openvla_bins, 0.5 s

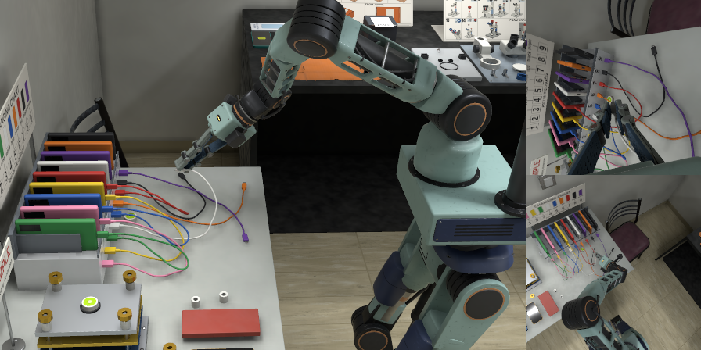R -184 -28 1734, -73 58 35, 58 26 77, 12. Base. Camera 1041, 4 -85 -53

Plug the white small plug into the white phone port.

104 132 123 86 75 152 0 128 128 128
